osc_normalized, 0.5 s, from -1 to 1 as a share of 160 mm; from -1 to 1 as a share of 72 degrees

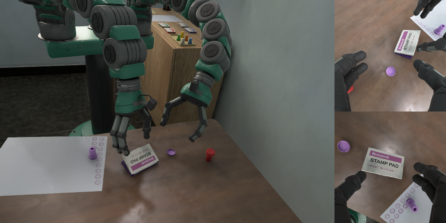R 876 -168 83, 32 0 -95, 42 -90 14, 82, tips 0 -51 146, 12 48 147, -12 47 147. L 897 -41 103, 30 -63 -72, -89 -46 4, 80, tips 0 49 145, 12 -49 146, -12 -48 147. Camera 1297 -373 519, -67 48 -57, 51 85 12

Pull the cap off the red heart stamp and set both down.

[-0.081, -0.057, -0.002, -0.057, -0.142, 0.213, -0.06, 0.000, 0.049, 0.002, 0.000, -0.046, 0.000, 0.000, -0.044, 0.000, 0.154, 0.206, 0.079, 0.096, 0.088, 0.249, -0.28, 0.000, 0.000, 0.000, 0.000, 0.000, 0.000, 0.000, 0.000, 0.000]
